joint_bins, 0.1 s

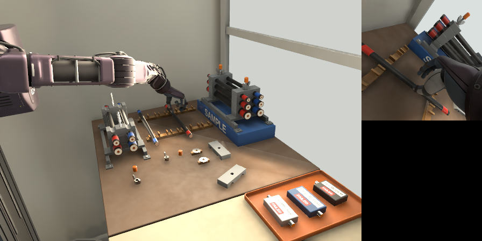R joints 78 -9 -106 53 51 -60 80, 593 140 62, -1 0 -100, 100 1 -1, 26, tips 13 20 105, 20 58 105, 5 58 105, -8 34 56, -18 33 50. Torso joints 702. Base. Camera 284 -857 529, 28 85 -44, 94 -34 -7

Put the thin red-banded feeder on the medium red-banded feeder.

128 128 128 127 129 128 127 82 128 128 128 128 128 128 128 128 128 128 128 128 128 128 128 128 128 128 128
